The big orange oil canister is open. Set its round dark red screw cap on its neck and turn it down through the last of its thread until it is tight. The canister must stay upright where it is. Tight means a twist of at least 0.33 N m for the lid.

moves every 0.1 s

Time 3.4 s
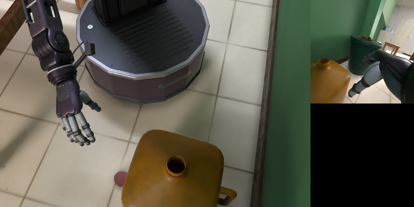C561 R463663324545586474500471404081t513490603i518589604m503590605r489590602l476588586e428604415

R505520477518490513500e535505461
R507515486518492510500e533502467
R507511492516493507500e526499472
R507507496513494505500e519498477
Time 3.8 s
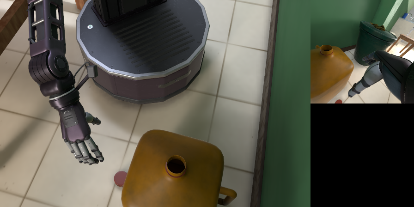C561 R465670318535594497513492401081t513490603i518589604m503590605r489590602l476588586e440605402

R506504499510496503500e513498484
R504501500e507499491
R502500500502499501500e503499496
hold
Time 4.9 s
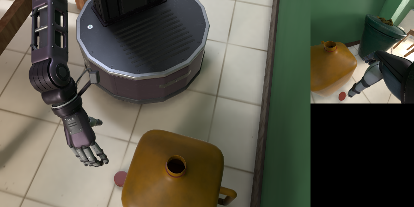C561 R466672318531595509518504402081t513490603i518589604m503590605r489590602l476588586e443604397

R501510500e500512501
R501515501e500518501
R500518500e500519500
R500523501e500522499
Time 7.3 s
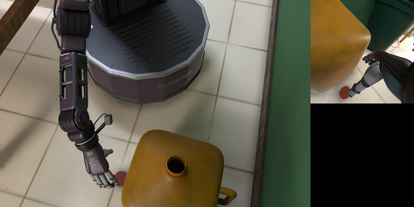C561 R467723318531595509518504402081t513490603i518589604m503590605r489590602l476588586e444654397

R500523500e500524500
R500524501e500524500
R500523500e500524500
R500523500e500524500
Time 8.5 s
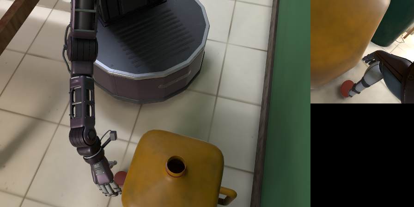C561 R466750318531595509518504402081t513490603i518589604m503590605r489590602l476588586e444681397

R500518500e498525503
R500514501e498521503
R500509500e498513502
hold
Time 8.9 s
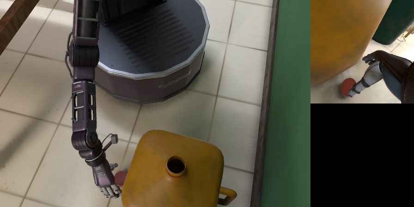C561 R467756318531595509518504402081t513490603i518589604m503590605r489590602l476588586e443689398

hold
hold
R501504503499500503500t500505501i500495501m500495500r500495500l500497502
R502507505498500506500
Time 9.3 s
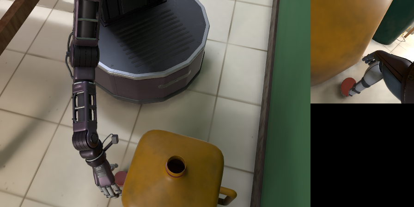C561 R466757318530595509518503402081t513491604i518587605m503588605r490589602l476587586e443689398

R503510508498500509500t500505501i500494501m500495500r500495500l500497502
R504512509497500511500t500504501i500498500m500499500r500496500l500497502
R505515511496500514500t500512502i500495501m500498500
R505519512495499515500t500504501i500499500
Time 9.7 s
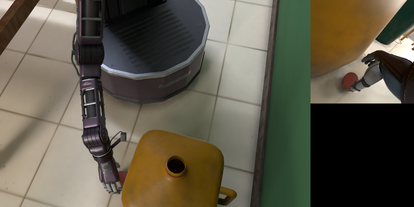C561 R467762322514599504518502402068t513501606i518580606m503584605r490582602l476583589e446692402

R504522511496499515500t500509501i500495501m500497500
R503525510497499513500t500514500i500492501m500495500
R503526506498500508500t500497499i500501500m500499500
R502525503t500489498i500505499
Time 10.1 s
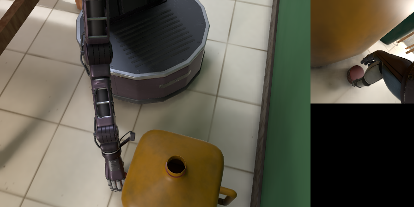C561 R468772325501600501519501402060t513506606i518578606m503580605r490582602l476583589e453693404

R501519501499500501500
R500513500t500494499
R500507500
hold
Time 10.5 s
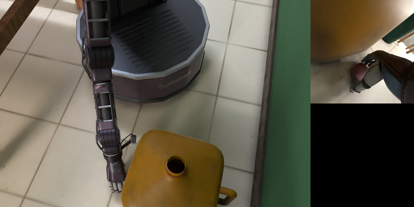C561 R468776325500600500519500402072t513497604i518582606m503581605r490582602l476583589e455692399

hold
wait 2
Rt500505500i500496500m500495500r500495500l500498501
hold
Rt500505500i500496500m500495500r500495500l500497501
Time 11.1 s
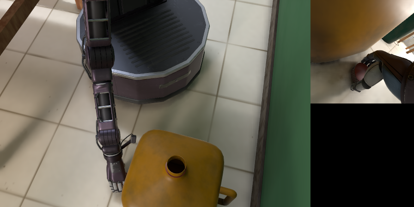C561 R468776325500600500519500402065t513501605i518578606m503578605r490578602l476581589e455692399

Rt500504500i500496500m500495500r500495500l501496502
Rt500505500i500496500m500495500r500495500
Ri500496500m500495500r500495500l500491502
Rt500504500i500496500m500495500r500495500l500492501
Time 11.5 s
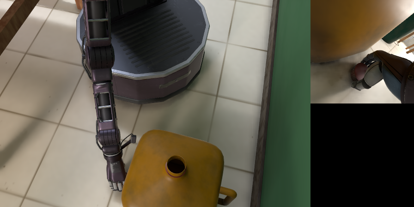C561 R468776325500600500519500402053t513506605i518573606m503571605r490571602l477573592e455692399

Rt500504500i500496500m500495500r500495500
Rt500504500i500496500m500495500r500495500l500496500
Rt500499500i500496500m500501500r500495500l500495500
Ri500496500m500501500r500495500
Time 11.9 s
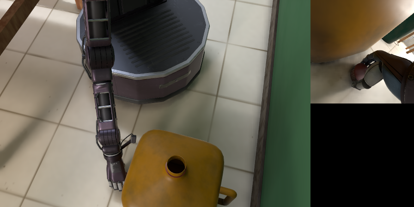C561 R468776325500600500519500402051t513506605i518568606m503570605r490565602l477566592e455692399

Ri500495500r500495500l500496500
Rt500514499i500495499m500496499r500499500l500499500
Rt501528495i500490498m500492498l500501500
Rt503537491i500484497m500490498r500499500
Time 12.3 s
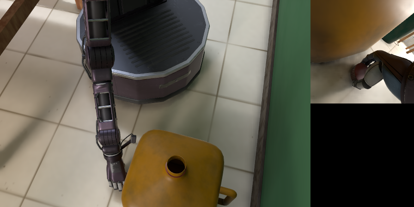C561 R468776325500600500519500402046t513509604i518568605m503569605r490564602l477565592e455692399

Rt502534492r500494499
R499494501499500500500t502534491i499480496m500487498l500497500
R497485504496499500500r501493498l500497500
R494474506493497500500i499480496
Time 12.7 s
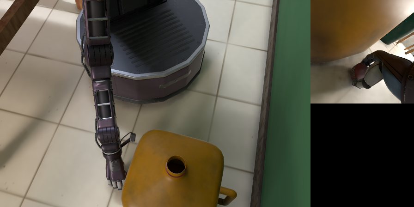C561 R468774325500600499519499402046t514510605i518567605m503569605r489563602l477563592e454693402

R492465508491496500500
R490456509489495500500
R490448511488494500500
R491443511488493501500t500535490m501488497r500495499
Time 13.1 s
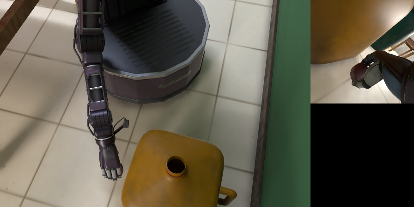C561 R464756328501599484526484405045t514509605i518567605m503568605r490562602l477563592e445695417

R493440509490491501500
R495439505492489502500
R498439503495486503500
R501439502497485504500
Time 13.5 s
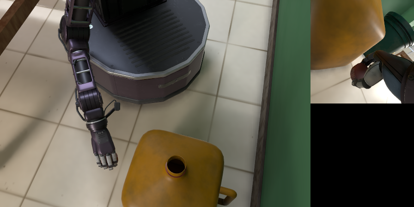C561 R462734330500597475540476411045t514510605i518567605m503568605r489562602l477562592e432692425

R502439501498485504500e464483489
R502438500498485504500e466482484
R502438500498485504500t499535490
R502438500499485504500
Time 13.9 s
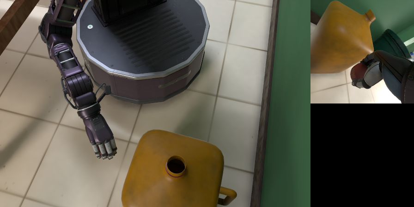C561 R463711330500596472557477421045t514510605i518567605m503568605r489562602l477562592e419685419

R502439500499485504500
R504439499499484504500
R508440497499482505500
R515447493499481504500
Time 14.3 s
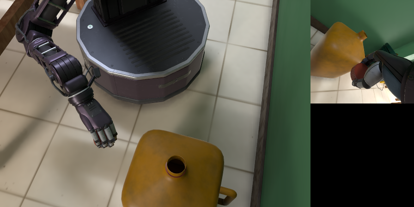C561 R465688330501596471574479436045t514509605i518567605m503568605r489562602l477562592e408674408

R523458489500480504500
R529470487501479503500
R532477485501479503500t498535490r501495499e509477454
R534481484501479502500e517483457
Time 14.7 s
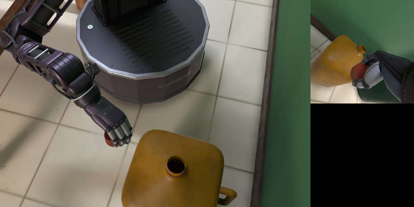C561 R476677325504596472589484457045t512509605i518566605m503568605r489563602l477562592e407662390

R535482483501479502500e523485458
R536482483501479503500e524481458
R537483483501479503500e526478459
R537486483502480503500e530479461
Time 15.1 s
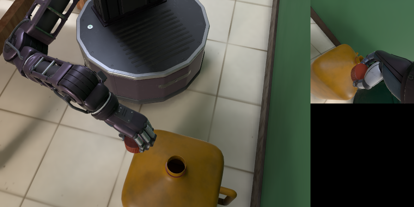C561 R489671319507597476598489482046t511509604i518566605m503568605r489563602l477562592e415656374

R537490483503480503500t502536490e535482464
R537496483503480503500e538484468
R536503484503482503500e538485472
R532507487503484504500e536486477
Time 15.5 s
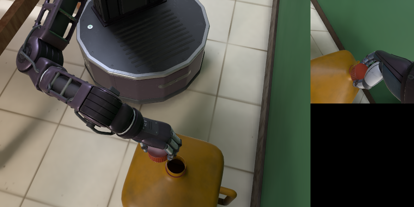C561 R501670314508598481600493504045t511509604i518566605m503568605r489563602l477562592e429649362

R527509489502487504500e531487482
R521507492502490503500e526490487
R515505494501493502500e519492491
R510503497501496501500e512495495
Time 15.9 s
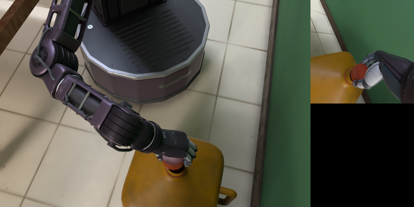C561 R510674310506599486598497519045t511509604i518566605m503568605r489563602l477562592e440645356

hold
Rt503536490
hold
hold
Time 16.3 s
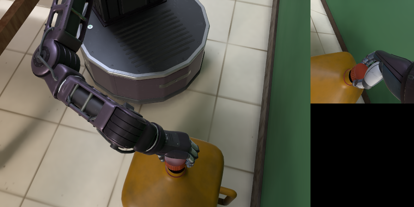C561 R511674310506599486598497520045t512509605i518566605m503568605r489563602l477562592e441644355

hold
R500500501
R501503501499500500500
R502505501e498499500
R502506501e498497499
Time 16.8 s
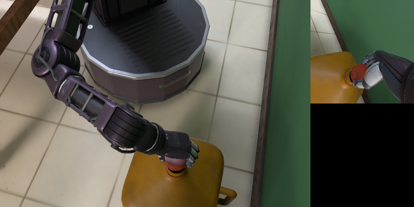C561 R511675310506599485598497520045t512509605i518566605m503568605r489563602l477562592e441645356

R501505500e497496499
R500506501
R500506501
R500505501
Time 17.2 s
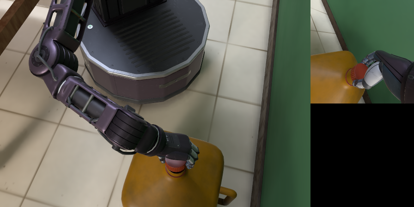C561 R511677310506599485598497520045t512509605i518566605m503568605r489563602l477562592e440644355

R500505500
R500505499
R501505499
R502503497
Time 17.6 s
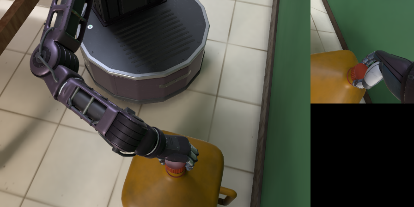C561 R511680310506599485598497520045t512509605i518566605m503568605r489563602l477562592e441645356

R502501496
R502501497501500501500
R501502498503500502500e506495497
R501503499506500503500e510493495
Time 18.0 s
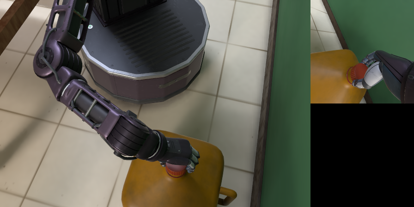C561 R512680309505599486598497520046t513509605i518566605m503568605r489562602l477562592e443644355

R501503499508500503500
R501504499509500504500e515493495
R501504499508500503500e514492495
R500505500e508494496
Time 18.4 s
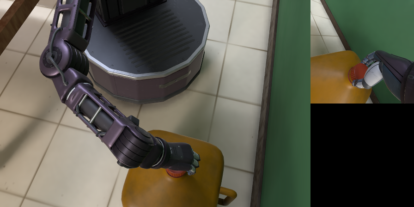C561 R512682308501600498598500520045t513509605i518566605m503568605r489562602l477562592e448642353

R500505501502500501500e502497499
R500506501e500498499
R500505501e499499500
Re499500500
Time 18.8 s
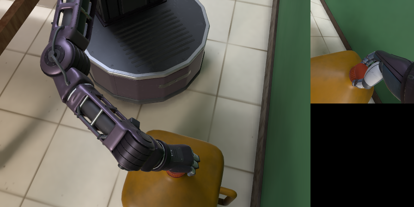C561 R512684308500600500598500520045t513509605i518566605m503568605r489562602l477562592e449640353

R500500500
hold
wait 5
R500503501
R500506501
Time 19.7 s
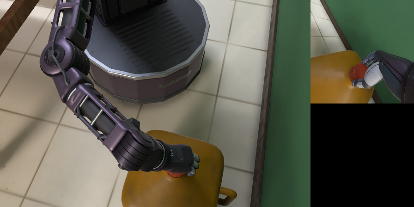C561 R512684308500600500598500520045t513509605i518566605m503568605r489562602l477562592e449640352

R500507501500508500500
R500506500500521501500
R501506500500537501500
R501506500500550501500
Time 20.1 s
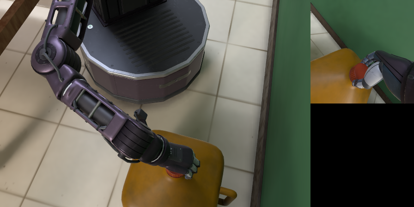C561 R512684308499600499599501488045t513509605i518566605m503568605r489562602l477562592e443641354

R501506500500558500500
R501506500500560499500
R501506500500561499500
R501506499499562500500
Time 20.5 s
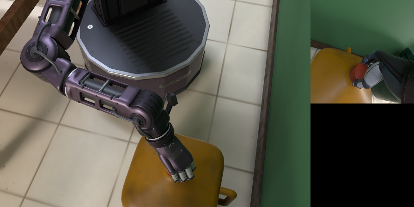C561 R513684308499600500564500423045t512509605i518566605m503568605r489563602l477562592e437641355

R501506499499562500500
R503505499500562499500
R509498498501561496500
R504508500501561500500
